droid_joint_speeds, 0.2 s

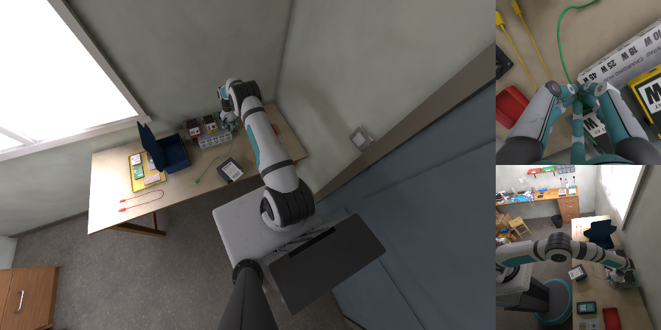R joints 6 72 58 1 59 -2, 703 -61 960, -15 3 -99, 98 -9 -15, 18, tips 0 -15 147, 14 -5 147, 11 15 148, -12 14 148, -15 -5 147. Torso joints 897. Base. Camera 0 158 1824, 42 -21 -89, -44 -90 0

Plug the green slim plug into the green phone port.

[-0.03, -0.11, 0.18, -0.10, -0.13, 0.10, 0.78, 0.000, -0.051, -0.003, 0.035, -0.006, -0.001, 0.029, 0.036, -0.002, -0.026, 0.037, 0.003, -0.034, -0.008, -0.001, 0.000, 0.000, 0.000, 0.00]
